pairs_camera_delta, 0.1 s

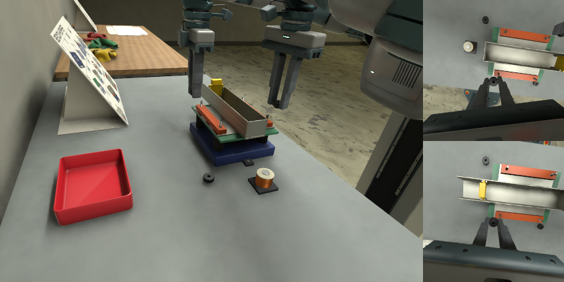R -48 -140 696, -7 85 51, 36 50 -78, 24. L 167 -99 616, -7 85 52, -64 -44 63, 25. Base. Camera 1175, 7 -86 -51

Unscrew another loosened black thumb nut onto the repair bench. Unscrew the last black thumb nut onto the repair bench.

R: position x=-31 y=+20 z=+33 rotation rx=-2.8 ry=+33.4 rz=+20.0 grip=-10 | L: position x=+20 y=+34 z=+3 rotation rx=-3.0 ry=+30.8 rz=+18.4 grip=-11 | base forward=+0 left=+0 turn_left=+0.0
